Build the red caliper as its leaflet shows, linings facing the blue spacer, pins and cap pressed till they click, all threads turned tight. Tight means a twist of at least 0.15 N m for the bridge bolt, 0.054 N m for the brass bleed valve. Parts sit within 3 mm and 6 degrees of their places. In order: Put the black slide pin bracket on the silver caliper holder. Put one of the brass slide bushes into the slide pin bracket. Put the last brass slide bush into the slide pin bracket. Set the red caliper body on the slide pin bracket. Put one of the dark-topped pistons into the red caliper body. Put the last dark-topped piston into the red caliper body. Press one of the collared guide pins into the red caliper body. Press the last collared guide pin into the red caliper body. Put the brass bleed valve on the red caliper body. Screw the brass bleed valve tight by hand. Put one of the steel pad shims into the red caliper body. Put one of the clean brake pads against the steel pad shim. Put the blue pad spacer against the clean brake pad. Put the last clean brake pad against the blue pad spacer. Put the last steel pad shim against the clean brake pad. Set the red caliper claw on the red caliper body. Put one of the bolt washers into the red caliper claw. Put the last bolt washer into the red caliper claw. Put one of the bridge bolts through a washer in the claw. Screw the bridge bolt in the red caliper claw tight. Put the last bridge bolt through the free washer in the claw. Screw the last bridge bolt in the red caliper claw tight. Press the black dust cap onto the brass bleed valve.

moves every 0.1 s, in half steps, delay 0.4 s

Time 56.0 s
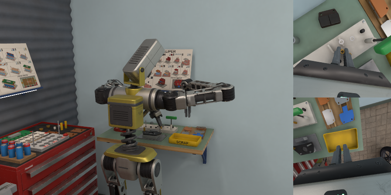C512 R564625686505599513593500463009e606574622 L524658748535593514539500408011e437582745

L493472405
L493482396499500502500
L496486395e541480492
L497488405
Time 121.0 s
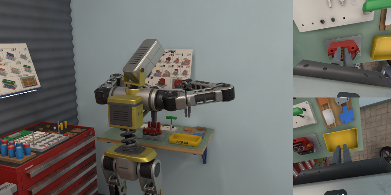C512 R564625686505599513593500463009e606574622 L511642721500600500557500418009e444572743

L502502501500526500500
hold
hold
L502502501500500500510
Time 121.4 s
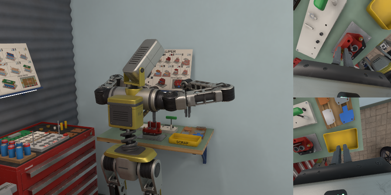C512 R564625686505599513593500462009e606575622 L511642721500600500490500401009e444573744

L502502501500500500507
hold
hold
L500500500500492500500
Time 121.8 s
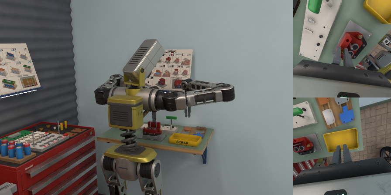C512 R564625686505599513593500463009e606574622 L511642721500600500488500401009e444573744

L500500500500452500500
L500498500500408500500
L500498500500388500500
L500500500500384500500
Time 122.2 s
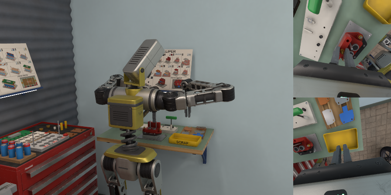C512 R564625686505599513593500463009e606574622 L511643721500600500489500401016e444574744

L500500500500382500500
L498500499500382500500e502482496
L498500499500382500500
L500500500500382500500
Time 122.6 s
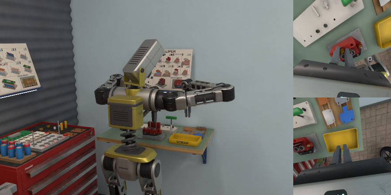C512 R564625686505599513593500463009e606574622 L511643721500600500551500414016e444573743

L500500500500382500500
L500500500500382500500
L500500500500384500500e502484496
L500500500500384500500
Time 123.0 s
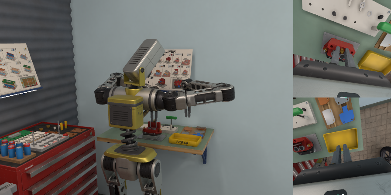C512 R564625686505599513593500463009e606574622 L511643721500600500598500483016e444570743

L502498501500382500500
L500500500500382500500
L500500500500382500500e503482495
L500500500500382500500
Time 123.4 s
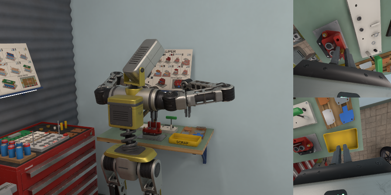C512 R564625686505599513593500463009e606574622 L511643721500600500570500571016e445567742

L500500500500384500500
L500500500500384500500
L500500500500382500500e507478490
L500500500500382500500
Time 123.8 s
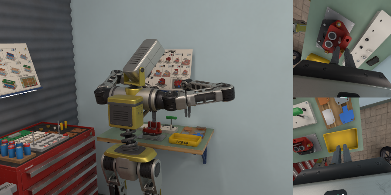C512 R564625686505599513593500463009e606574622 L511643721500600500502500600016e445565741

L500500500500382500500
L500500500500382500500
L500500500500384500500
L500500500500390500500e509474487
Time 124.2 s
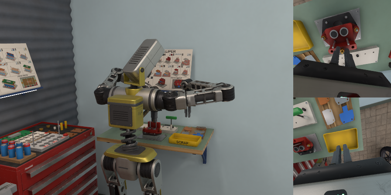C512 R564625686505599513593500462009e606574622 L511643721500600500419500559016e446560740

L500500500500422500500
L500498500500460500483
L500500500499486502500
hold
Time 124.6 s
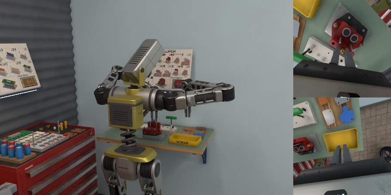C512 R564625686505599513593500463009e606574622 L511643721500600500402500479016e448556737

L500500500500500500500
L500500500500508500500
L500500500500548500500
L500500500500592500500
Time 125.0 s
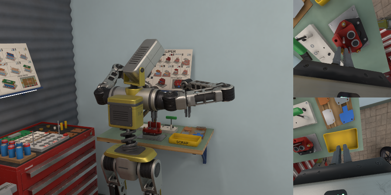C512 R564625686505599513593500463009e606574622 L511643721500600500408500461009e449554737

L500500500500614500500
L500500500500618500500
L500500500500620500500
L500500500500620500500e493516508
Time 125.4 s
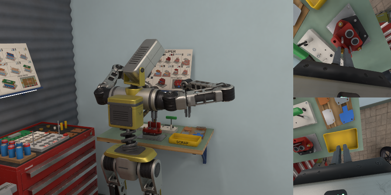C512 R564625686505599513593500463009e606574622 L511643721500600500400500494009e448557738

L500500500500620500500
L500500500500618500500
L500500500500618500500
L500500500500618500500
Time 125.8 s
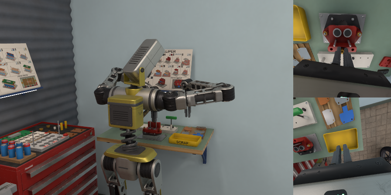C512 R564625686505599513593500463009e606574622 L511643721500600500431500573009e446561740

L500500500500620500500e495512504
L500500500500620500500
L500500500500620500500
L500500500500618500500
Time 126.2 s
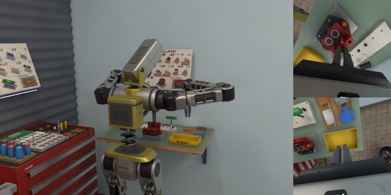C512 R564625686505599513593500463009e606574622 L511643721500600500500500600009e445565741

L500500500500618500500e499508502
L500500500500620500500
L500500500500620500500
L500500500500618500500
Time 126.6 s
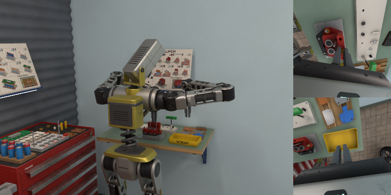C512 R564625686505599513593500463009e606574622 L511643721500600500577500564009e445568742

L500500500500618500500
L500500500500620500500e499508502
L500500500500620500500
L500500500500618500500
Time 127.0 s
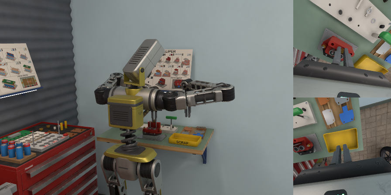C512 R564625686505599513593500463009e606574622 L511643721500600500598500482009e444570743

L500500500500618500500
L500500500500612500500e500502500
L500500500500572500500
hold
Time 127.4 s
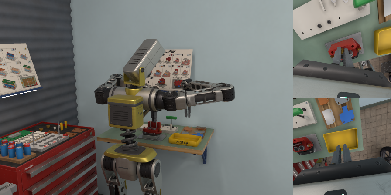C512 R564625686505599513593500463009e606574622 L511643721500600500550500413009e444573743

L500500500500504500500
hold
L500500500500500500510
L500500500500500500507
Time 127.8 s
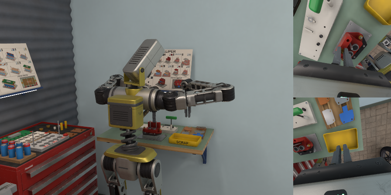C512 R564625686505599513593500463009e606574622 L511643721500600500488500401009e444574744

hold
hold
L500500500500492500500
L500500500500452500500
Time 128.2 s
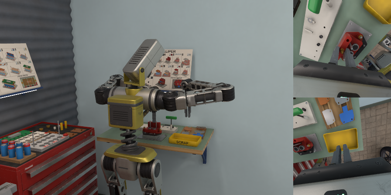C512 R564625686505599513593500463009e606574622 L511643721500600500488500401019e444574744

L500500500500408500500
L500500500500388500500
L500500500500384500500
L500500500500382500500e501488498
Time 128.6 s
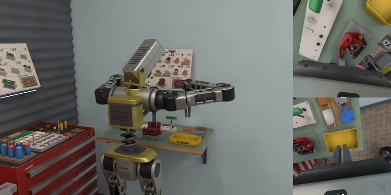C512 R564625686505599513593500463009e606574622 L511643721500600500494500400016e444574744

L500500500500382500500
L500500500500382500500
L500500500500382500500e502486496
L500500500500382500500
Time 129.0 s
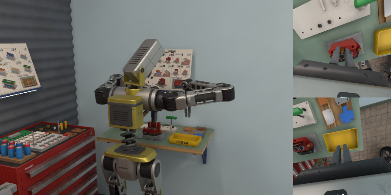C512 R564625686505599513593500463009e606574622 L511643721500600500576500435016e444572743

L500500500500384500500
L500500500500384500500
L500500500500382500500e502484496
L500500500500382500500
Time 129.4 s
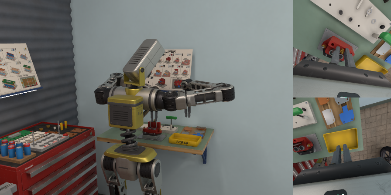C512 R564625686505599513593500463009e606574622 L511643721500600500599500515016e444570743

L500500500500382500500
L500500500501382498500
L500498500501382498500e504480493
L500500500500384500500
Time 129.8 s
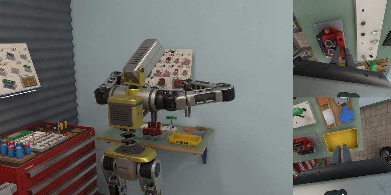C512 R564625686505599513593500463009e606574622 L511643721500600500553500585016e445567742

L500500500500384500500
L500500500500382500500
L500500500500382500500e507478490
L500500500500382500500
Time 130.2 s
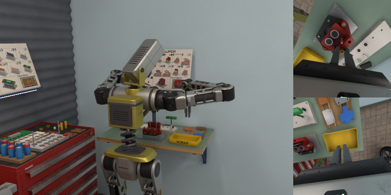C512 R564625686505599513593500463009e606574622 L511643721500600500471500596016e445564741

L500500500500382500500
L500500500500384500500
L500500500500390500500e508476489
L500500500500422500500
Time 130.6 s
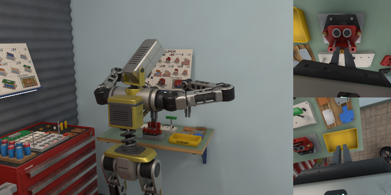C512 R564625686505599513593500463009e606574622 L511643721500600500413500549016e446561740

L500498500500460500483
L500500500500486500500
hold
L500500500500500500500
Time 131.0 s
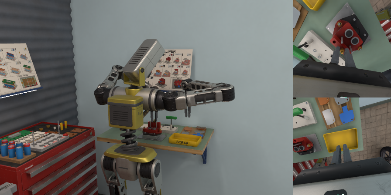C512 R564625686505599513593500463009e606574622 L511643721500600500404500471016e448556738

L500500500500508500500
L500500500500548500500
L500500500500592500500
L500500500500614500500
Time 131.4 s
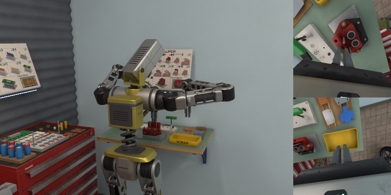C512 R564625686505599513593500463009e606574622 L511643721500600500408500461009e448555737

L500500500500618500500
L500500500500620500500
L500500500500620500500e496518507
L500500500500620500500
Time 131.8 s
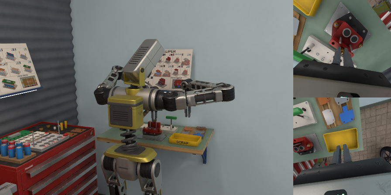C512 R564625686505599513593500463009e606574622 L511643721500600500401500515009e447559739

L500500500500618500500
L500500500500618500500
L500500500500620500500e498512504
L500500500500620500500
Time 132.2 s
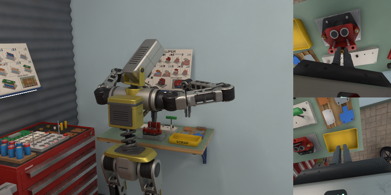C512 R564625686505599513593500463009e606574622 L511643721500600500440500580009e446562740

L500500500500618500500
L500500500500618500500
L500500500500620500500
L500500500500620500500e499508502
